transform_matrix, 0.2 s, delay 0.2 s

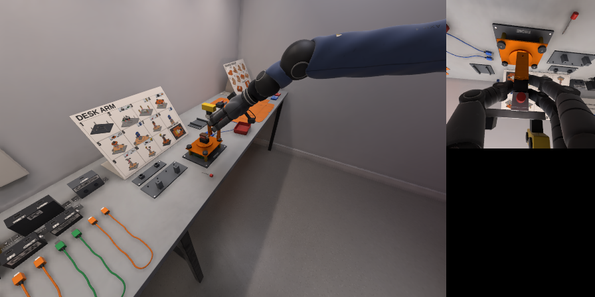R 705 59 976, 32 65 -69, -90 43 -1, 22, tips 0 -23 176, 15 22 178, -15 21 178. Base. Head 3 38. Camera 141 0 1283, 78 4 -62, 5 -100 0
matrix: -0.286 -0.904 0.317 0.705 -0.629 0.427 0.650 0.059 -0.723 -0.014 -0.691 0.976; gripper: 0.022; thumb: 0.000 -0.023 0.176; index: 0.015 0.022 0.178; middle: -0.015 0.021 0.178
base: 0.000 0.000 0.000
head: 0.051 0.666

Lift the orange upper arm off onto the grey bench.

matrix: -0.277 -0.909 0.310 0.686 -0.629 0.416 0.657 0.022 -0.726 -0.013 -0.687 0.923; gripper: 0.008; thumb: 0.000 -0.016 0.174; index: 0.015 0.017 0.176; middle: -0.015 0.015 0.176
